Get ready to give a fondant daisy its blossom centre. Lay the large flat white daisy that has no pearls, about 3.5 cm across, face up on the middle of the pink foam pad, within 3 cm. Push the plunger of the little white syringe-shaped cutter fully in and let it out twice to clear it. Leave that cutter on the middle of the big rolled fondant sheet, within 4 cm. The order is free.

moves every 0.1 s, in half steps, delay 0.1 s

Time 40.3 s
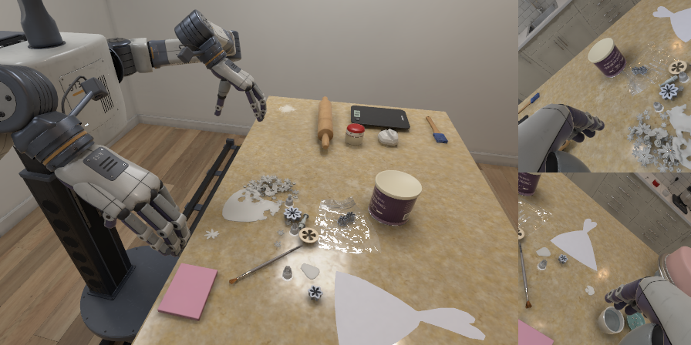C536 R457578327500600500597500476096t515488623i521606624m504606625r487607622l472604602e371576305 L485584434500600500403500524096t515512623i521394624m504394625r487393622l472396602e471563518

hold
Rm500498500
Ri498500500m500481499r500489501l500498501
Ri496500500m500456485r500458494l502476507
Ri495500500m502446462r502437467l506446496
Rm502461457r503451448l507440468
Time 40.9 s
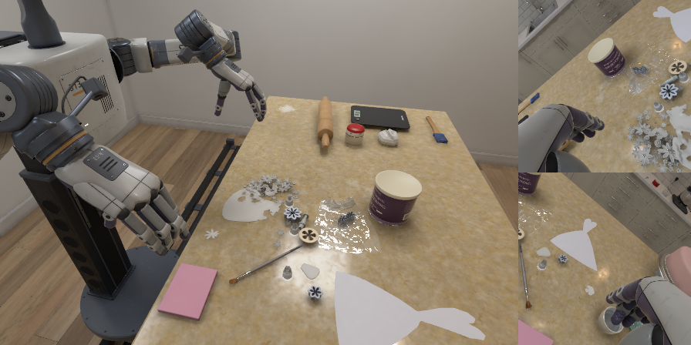C536 R457578327500600500597500476085t515488623i518605624m504570616r487575619l473588608e371576305 L485584434500600500403500524096t515512623i521394624m504394625r487393622l472396602e471563518

Ri498500500m502484470r502479458l504463455
Rl501490466
Rm500499494l500500487
Rm500500496r500500498l501500496
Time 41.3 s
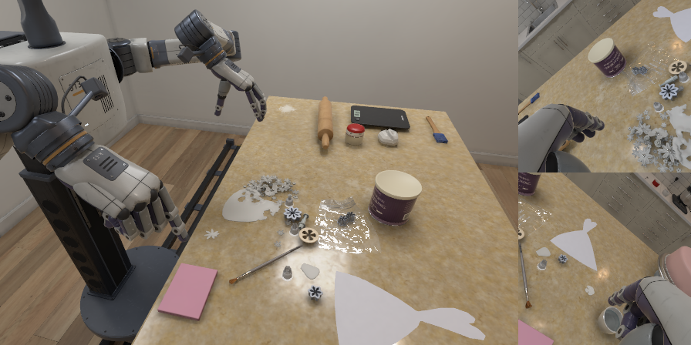C536 R457578327500600500597500476072t515488623i515605624m506544578r490539570l478538564e371576305 L485584434500600500403500524096t515512623i521394624m504394625r487393622l472396602e471563518

Rr500500498l501500498 B500505500
Rr500500498 B500517500
Rr500500498 B500533500
Rl500501499 B500547501
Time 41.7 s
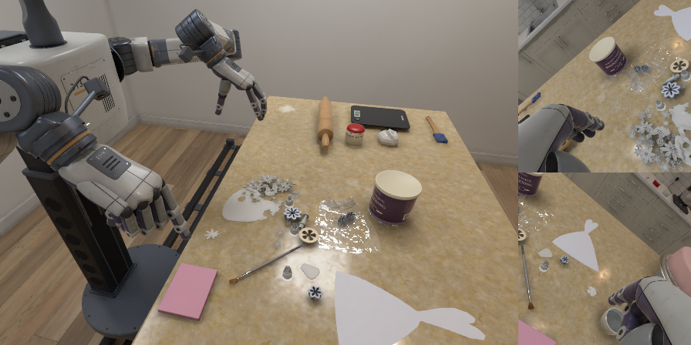C536 R458578330500600501597500476072t515488623i515606624m506544575r490539568l479538561e372576307 L486584437500600501403500524096t515512623i521394624m504394625r487393622l472396602e471563521

B500554501
Rr500501499l500501499 B500556501
B500550500
B500539500
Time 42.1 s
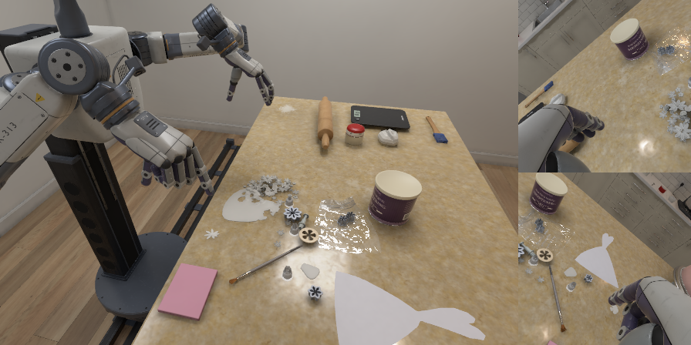C536 R464577354500600500597500477072t515488623i515606624m506544575r490540567l479539560e377576328 L492584461500600500403500523096t515512623i521394624m504394625r487393622l472396602e476563542

B500523500
hold
hold
hold
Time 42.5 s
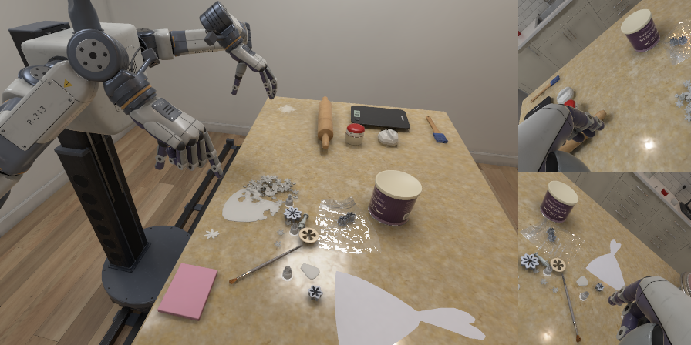C536 R466577363500600499597500476072t515488623i515606624m506544575r490540567l479539560e380576339 L494584470500600499403500523096t515512623i521394624m504394625r487393622l472396602e479563553

hold
hold
hold
hold
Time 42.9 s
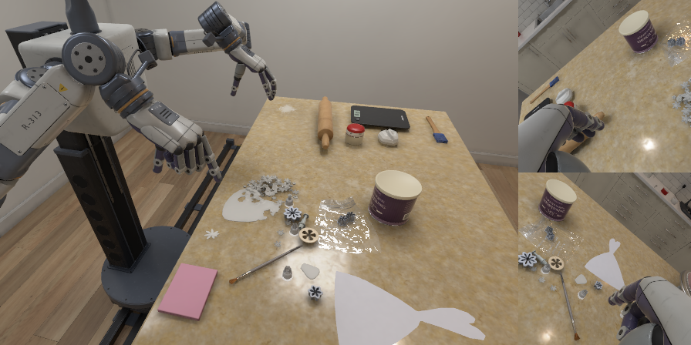C536 R466577362500600500597500477072t515488623i515606624m506544575r490540567l479539560e380576339 L493584469500600500403500523096t515512623i521394624m504394625r487393622l472396602e479563553

hold
R499518504500506500500t500503501i500497501
R501534516500512500500t500512502i500489502
R503554525500520500500t500511501i500489501
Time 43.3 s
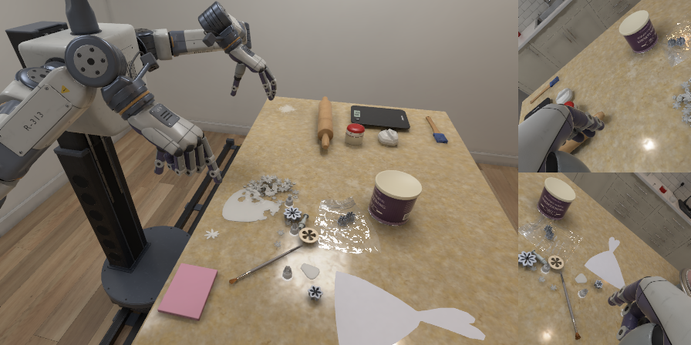C536 R465580362500600500597500474069t515490624i515603624m506544575r490540567l479539560e379576339 L493584468500600500403500523096t515512623i521394624m504394625r487393622l472396602e479563553

R502568530500530500500t500511500i500487497
R502582533500540500500t500508496i500489491
R502588533500544500500t500510490i501487483
R502590530500544500500t501512483i501491486
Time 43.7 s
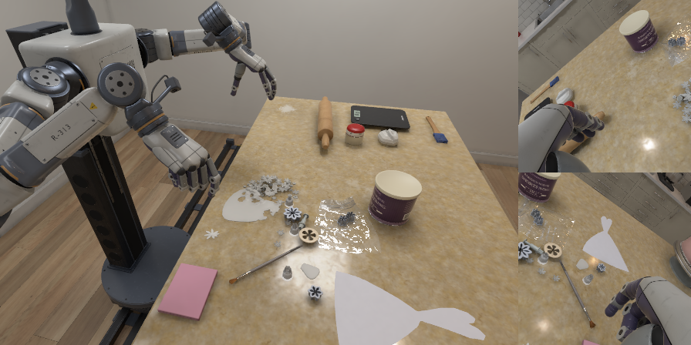C536 R466595368500600500588500452044t515505623i516584619m506544575r490540567l479539560e379580339 L493584468500600500403500523096t515512623i521394624m504394625r487393622l472396602e479563553

R502582524500542500500t500508487i500497492
R502574518500536500500t500504492i500499498
R501566513500528500500t499502499i500498499m500500499r500500499
R501554510500520500500t500505500i501494499m500500497r500500497l500500498
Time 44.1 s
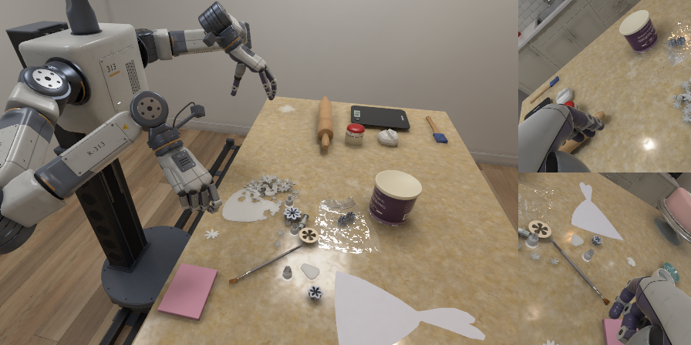C536 R466611373500600500571500430030t516515607i516578608m506544574r490540567l479539560e385589342 L493584468500600500403500523096t515512623i521394624m504394625r487393622l472396602e479563553

R500542508500514500500t500501499i499500500m500499500r500500499l501500500
R499524504i499502501m500500501r500500501
Rl500500501
R500500500i500501500
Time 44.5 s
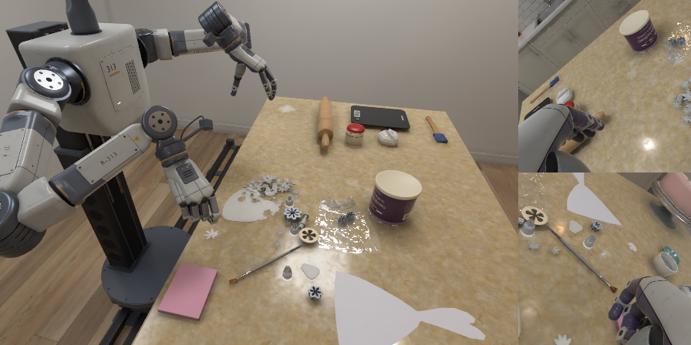C536 R466618374501600500565500424028t516517607i516577608m506543574r490540566l479539560e386594344 L493584468500600500403500523096t515512623i521394624m504394625r487393622l472396602e479563553

hold
R501504501
R503516503
R507530504501502501500
R510544507
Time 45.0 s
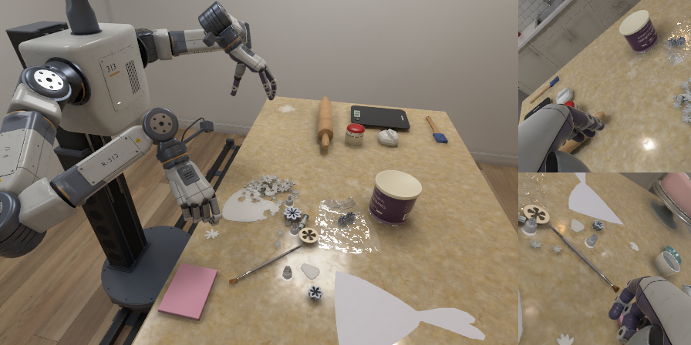C536 R467621375500600500565500424029t516517607i516577608m506544574r490540566l479539560e386594344 L493584468500600500403500523096t515512623i521394624m504394625r487393622l472396602e479563553

R511552508
R510556507
R507554507e497514506
R504546504500500500500
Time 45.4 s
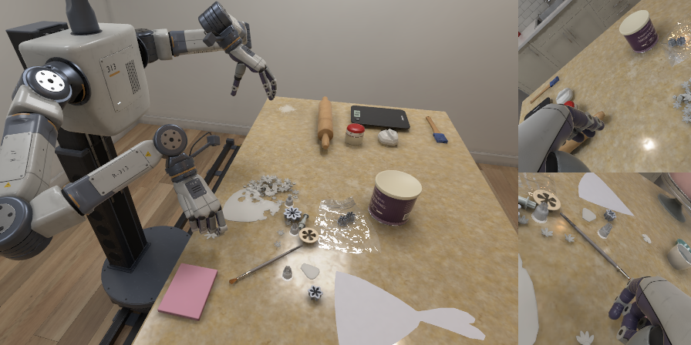C536 R469633376500600501564501424029t516517607i516577608m506544574r490540566l479539560e386599346 L493584468500600500403500523096t515512623i521394624m504394625r487393622l472396602e479563553

R501538501
R500530500
R500522500
R500512500
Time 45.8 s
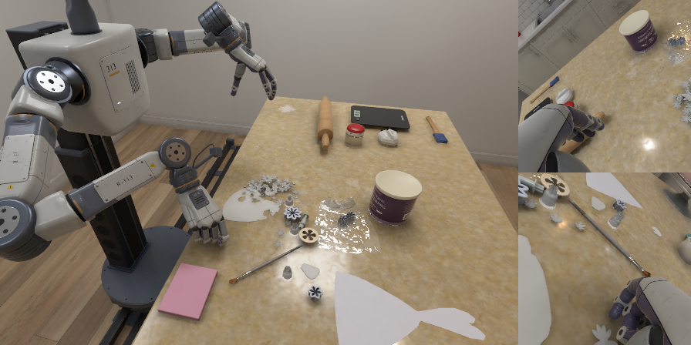C536 R469638376500600501564501423029t516517607i516577607m506544574r490540566l479539560e386601347 L493584468500600500403500523096t515512623i521394624m504394625r487393622l472396602e479563553

hold
R500512500
hold
Rt501505500i500496501
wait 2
